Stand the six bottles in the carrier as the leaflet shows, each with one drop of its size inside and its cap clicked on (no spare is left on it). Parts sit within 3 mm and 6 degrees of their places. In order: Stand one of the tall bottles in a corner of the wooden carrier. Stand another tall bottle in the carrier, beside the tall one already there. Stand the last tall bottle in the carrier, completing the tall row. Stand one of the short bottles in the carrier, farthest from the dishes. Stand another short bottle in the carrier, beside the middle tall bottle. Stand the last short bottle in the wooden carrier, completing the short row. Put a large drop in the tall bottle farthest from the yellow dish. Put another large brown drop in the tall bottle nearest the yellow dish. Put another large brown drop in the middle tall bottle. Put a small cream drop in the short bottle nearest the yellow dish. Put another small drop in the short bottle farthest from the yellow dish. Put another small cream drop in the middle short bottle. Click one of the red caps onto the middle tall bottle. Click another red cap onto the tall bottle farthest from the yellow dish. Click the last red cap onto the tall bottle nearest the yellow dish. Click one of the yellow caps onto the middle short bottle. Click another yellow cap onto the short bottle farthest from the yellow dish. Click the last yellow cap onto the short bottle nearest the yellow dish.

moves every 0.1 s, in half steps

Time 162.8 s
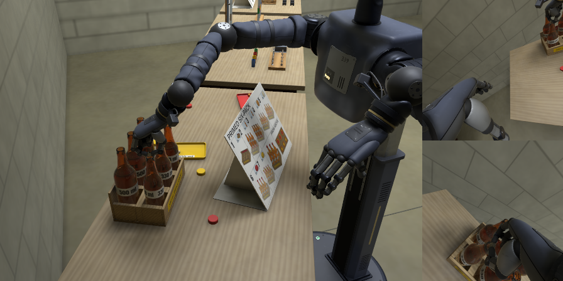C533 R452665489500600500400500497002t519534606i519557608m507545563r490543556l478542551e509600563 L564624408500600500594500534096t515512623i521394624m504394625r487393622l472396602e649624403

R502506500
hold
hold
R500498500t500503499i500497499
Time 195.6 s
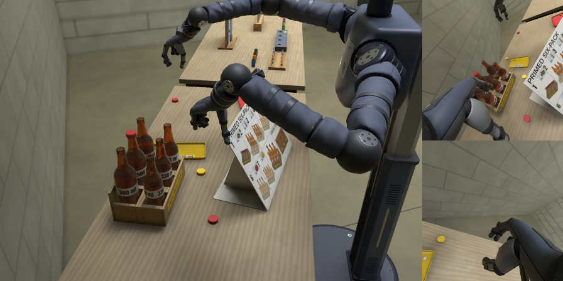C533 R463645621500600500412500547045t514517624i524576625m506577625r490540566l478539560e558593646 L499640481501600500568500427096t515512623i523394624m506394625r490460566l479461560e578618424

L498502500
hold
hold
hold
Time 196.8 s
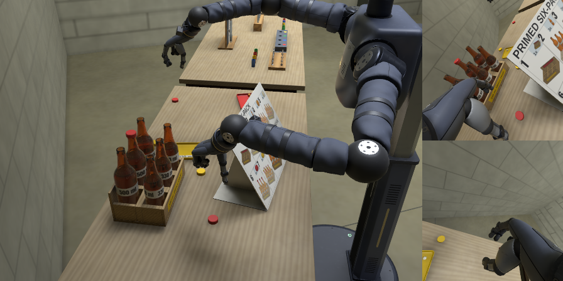C533 R463645621500600500412500547045t514517624i524576625m506577625r490540566l478539560e558593646 L499673481500600500568500427093t515507624i523400625m506399625r490460566l479461560e583624424

L500624500
L502622500
L502612500
L502594500
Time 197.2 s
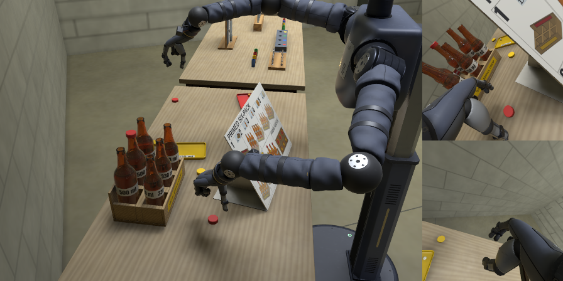C533 R463645621500600500412500547045t514517624i524576625m506577625r490540566l478539560e558593646 L499702481501600500568500427092t515507624i523400625m506399625r490460566l479461560e583635427

L500566500
L500540500e496512507
L500516500
L500502500
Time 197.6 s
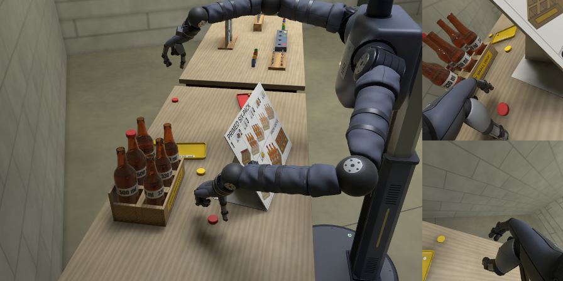C533 R463645621500600500412500547045t514517624i524576625m506577625r490540566l478539560e558593646 L499710481500600500568500427092t515507624i523400625m506399625r490460566l479461560e582639429

hold
hold
L500514502t500492500i500509500m500508500
L500530502t500488500i500512500m500512500
L500540502t500489500i501511500m500512500
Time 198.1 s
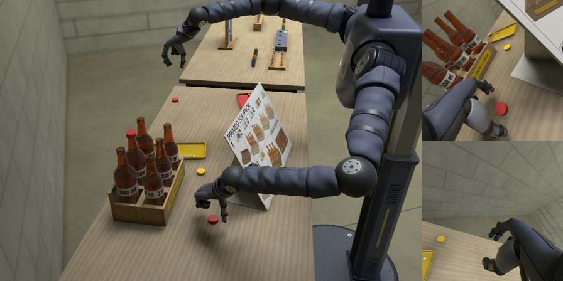C533 R463645621500600500412500547045t514517624i524576625m506577625r490540566l478539560e558593646 L499713481500600500568500427077t515499625i523408626m506406625r490460566l479461560e582641430

L500542502t500490500i501511500m500512500
L502532502t500489500i500512500m501512500
L502516500t500490500i500512500m501512500
L500506500t500490500i500512500m500512500
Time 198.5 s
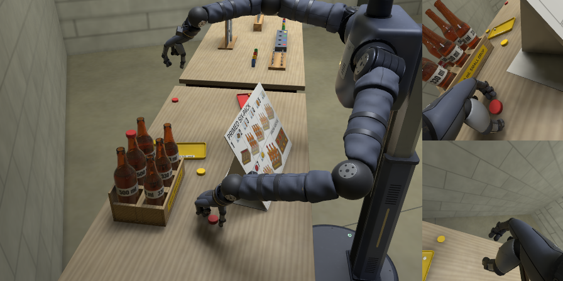C533 R463645621500600500412500547045t514517624i524576625m506577625r490540566l478539560e558593646 L499720481500600500568500427049t515486625i524423626m507422625r490460566l479461560e582644433

Lt500491500i500512500m500512500
Lt500490500i500506500m500505500
Lt500490500i500505500m500505500
Lt500494499i499505499m500504499r500500499l500500499
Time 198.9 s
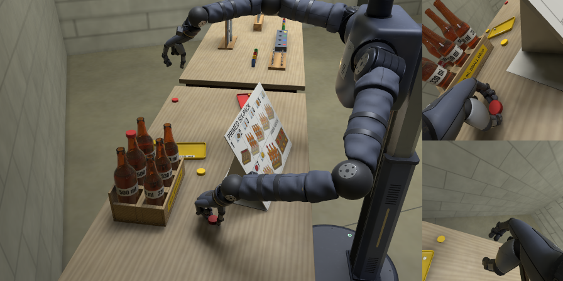C533 R463645621500600500412500547045t514517624i524576625m506577625r490540566l478539560e558593646 L499720481500600500568500427029t515477625i524433626m507432626r490460566l479461560e582644433

Lt501486496i499511497m499510497r500500497l500500498
Lt502475491i498515495m499513494l501500497
Lt503473491m499512495r500500497
L500498500t503471490i498515495m500513495r500500497l501500497
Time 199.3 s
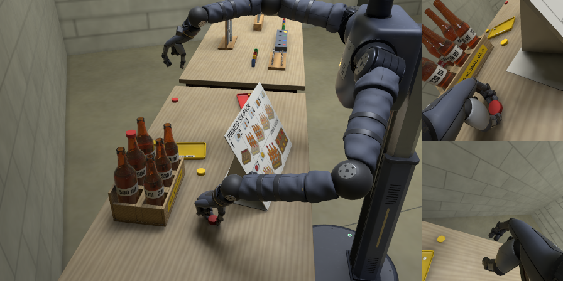C533 R463645621500600500412500547045t514517624i524576625m506577625r490540566l478539560e558593646 L499720481500600500568500427025t515475624i524435625m506435625r490460563l479461557e582644433

L500490500r500500497
L496478501500496500500t503475492i498514496m500511496r500500497l500500498
L485456503500490500500t502481495i497511497m500509497r500500497l500500498
L476434505500484500500t502483495l500499498
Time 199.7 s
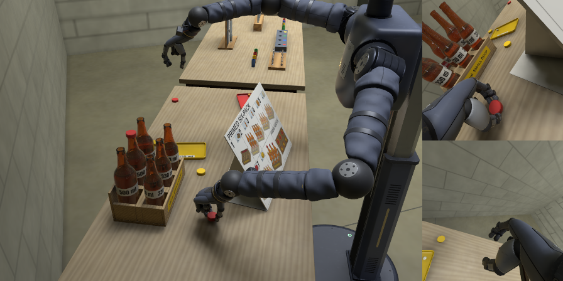C533 R463645621500600500412500547045t514517624i524576625m506577625r490540566l478539560e558593646 L498715482500600500571500429025t515475624i524435625m506435625r490460560l479461554e581642432

L466414505500478500500t502484496i498511497m499508497r500499497l500499498
L458402508500472500500t502485497i499510498m499507498
L453396509500470500500t502482495i499511497m500508497l500499499
L453396509500468500500t502482496i498510497m500507498r500499499l500499499
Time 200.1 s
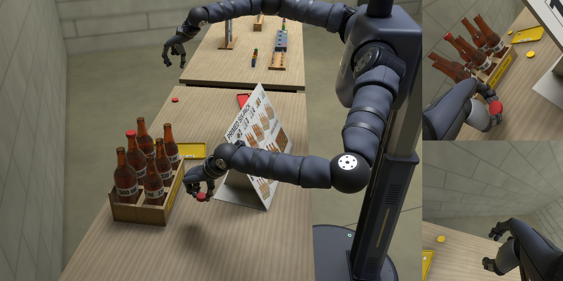C533 R463645621500600500412500547045t514517624i524576625m506577625r490540566l478539560e558593646 L489694483500600500583500445026t515477624i524436626m506435625r490459557l479460552e577637431

L453396509500468500500t502483496i498509497l500499499
L453396509500470500500t502484496r499498499l500499499
L453394509500470500500
L451396509500468500500m500506498
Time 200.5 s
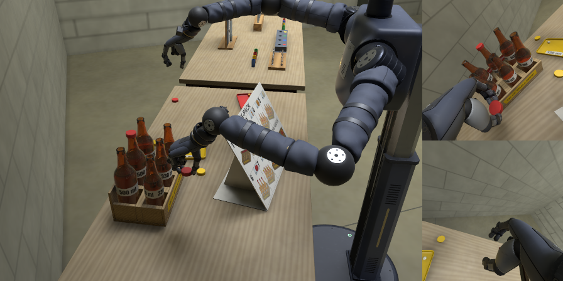C533 R463645621500600500412500547045t514517624i524576625m506577625r490540566l478539560e558593646 L479674485500600500593500463026t515477624i524436626m506436625r490458556l478459551e568634435

L445406511500468500500
L436418512498470500500
L422438513498470500500t502482495i499510497m500508497
L407458514500468500500m500507497
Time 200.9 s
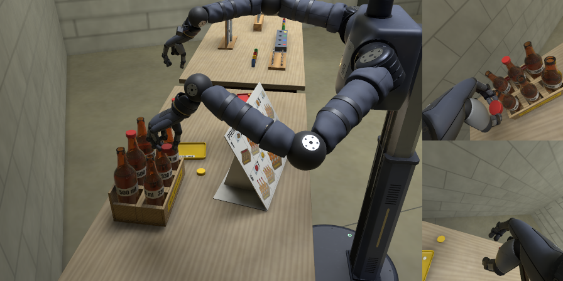C533 R463645621500600500412500547045t514517624i524576625m506577625r490540566l478539560e558593646 L464653487501600500600499490026t515476624i524436626m506436625r490457556l478458551e553631447

L397472516500468502500t502481495i498511497m500508497
L391482515498470502500t502478494i498512496m499509496
L400488512498474502500t502476493i498513496m499510496
L414490509500476502500
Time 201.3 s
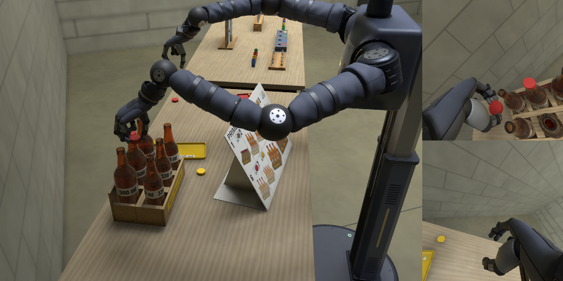C533 R463645621500600500412500547045t514517624i524576625m506577625r490540566l478539560e558593646 L441648490501600501599499513025t515476624i524436626m506436625r490457556l478458551e538622468

L440492504499482504500
L463496503497490504500
L482500498
Lt502478494
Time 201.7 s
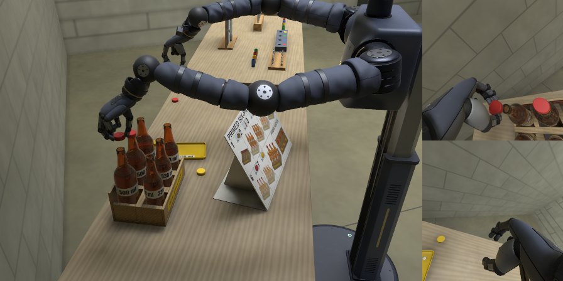C533 R463645621500600500412500547045t514517624i524576625m506577625r490540566l478539560e558593646 L431646491500600500598500522025t515476624i525436626m506436625r490457556l478458551e532614481

Lt502481495i498511496m500508497
Lt502485496i498509497m500506498
L500502502
L499512504t502484496
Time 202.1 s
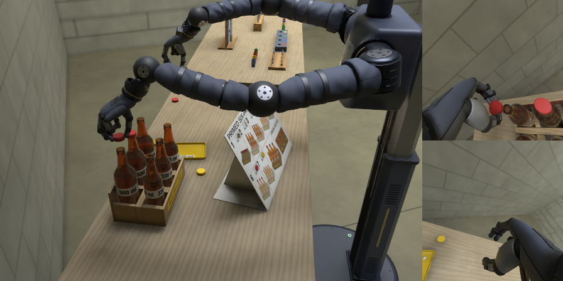C533 R463645621500600500412500547045t514517624i524576625m506577625r490540566l478539560e558593646 L431647491500600500598500522026t515477624i524436625m506436625r490457556l478458551e532614480

L499522506t502482496i498510497m500507498
L497534505t502480495i498511497m500508497
L494540507
L497536505
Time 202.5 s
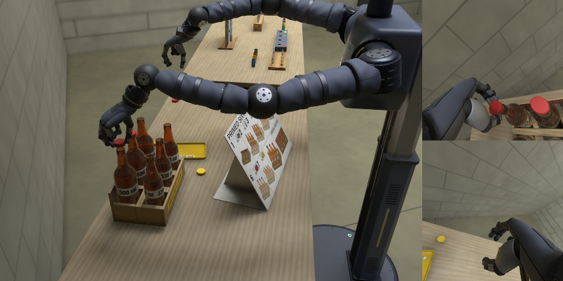C533 R463645621500600500412500547045t514517624i524576625m506577625r490540566l478539560e558593646 L431654492500600500598500522025t515476624i524436626m506436625r490457556l478458551e533617482

L499526504
L500520500
L500516500t501482496
L500516500
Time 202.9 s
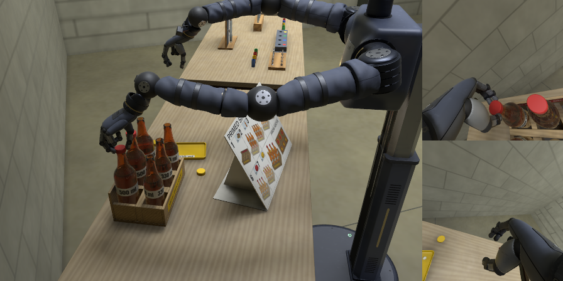C533 R463645621500600500412500547045t514517624i524576625m506577625r490540566l478539560e558593646 L430659493500600500598500522025t515476624i524436626m506436625r490457556l478458551e533619483

L500516500m500507498
L500518500t502479495m500507498
L500520500t502477494i498512496m500508497
Lt503475493i498513496m500510496
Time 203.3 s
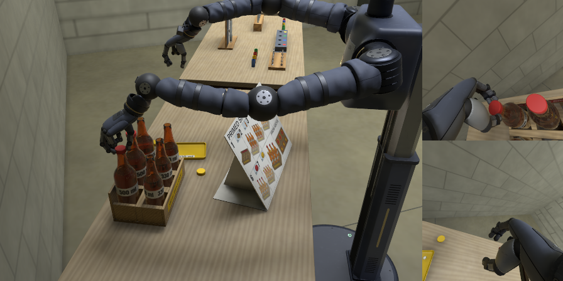C533 R463645621500600500412500547045t514517624i524576625m506577625r490540566l478539560e558593646 L430659493499600500598501522025t514476624i524436625m506436625r490457556l478458551e533620483

L500514498t503476493
L500506500m500509497
L500500500
L500496500
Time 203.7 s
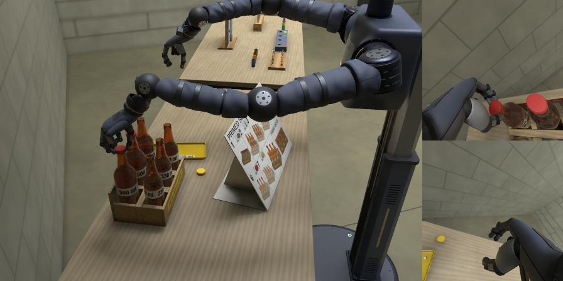C533 R463645621500600500412500547045t514517624i524576625m506577625r490540566l478539560e558593646 L430659493500600500598500522025t514476624i524436625m506436625r490457556l478458551e533620483

L500494500t503477494
Lt502485497i499509497m500506498
Lm500505498
hold
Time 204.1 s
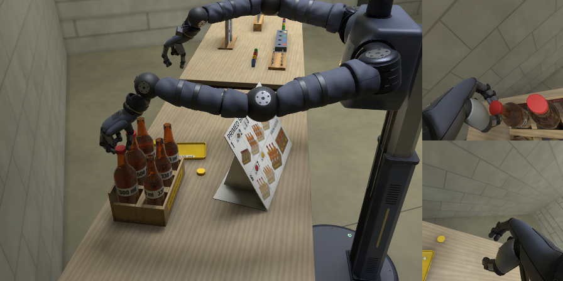C533 R463645621500600500412500547045t514517624i524576625m506577625r490540566l478539560e558593646 L430659493500600500598500522026t515477625i524437625m507436625r490457556l478458551e533619483

Lt502482496m500506498
Lt502481495i498510497
L504494503t502482495
L511492508t502483496i498509497e503502484
